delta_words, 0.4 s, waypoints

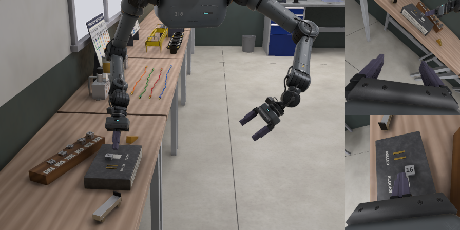R -239 775 1593, -6 77 -64, -100 0 9, 0. L 314 703 1605, -79 60 -13, -35 -27 90, 94. Base. Camera 871, 0 37 93, 100 0 0

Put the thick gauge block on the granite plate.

R right 1 down 4 tipaway 0 open 40 L left 1 near 1 B500500500
